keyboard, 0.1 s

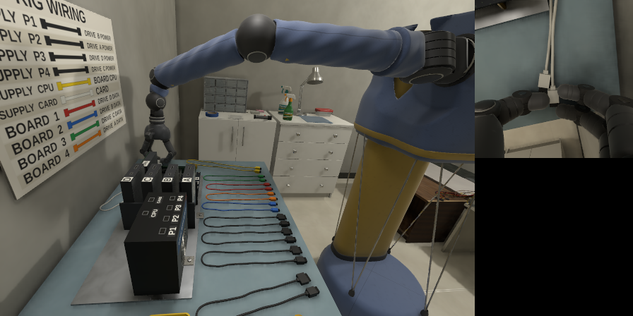R -318 426 853, -1 100 -5, -98 0 19, 8, tips 0 -17 158, 15 14 160, -15 13 159. Base. Camera 1231, 3 41 91, 100 -7 0

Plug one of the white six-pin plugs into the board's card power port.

> d1 r2 w7 x8
